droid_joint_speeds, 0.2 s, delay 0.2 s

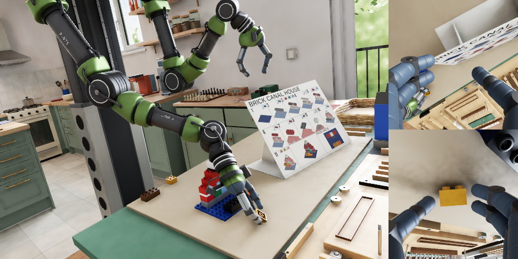R joints -26 19 47 -51 -48 -62, 610 -21 36, 33 25 -91, -59 80 0, 44, tips 0 -31 146, 12 30 146, -12 30 147. L joints 9 1 135 -23 -101 -155, 440 320 375, 0 0 -100, 69 72 0, 46, tips 0 32 146, 12 -30 146, -12 -31 147. Torso joints 813. Base. Camera 1008 -573 467, -70 67 -25, 71 68 -17

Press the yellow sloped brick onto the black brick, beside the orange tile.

[0.00, 0.01, -0.02, 0.00, 0.01, 0.01, 0.65, 0.000, 0.000, 0.000, 0.000, 0.000, 0.000, 0.000, 0.000, 0.000, 0.00, 0.01, -0.01, 0.00, 0.00, 0.00, 0.64, 0.000, 0.000, 0.000, 0.000, 0.000, 0.000, 0.000, 0.000, 0.000, 0.000, 0.000, 0.000, 0.00]
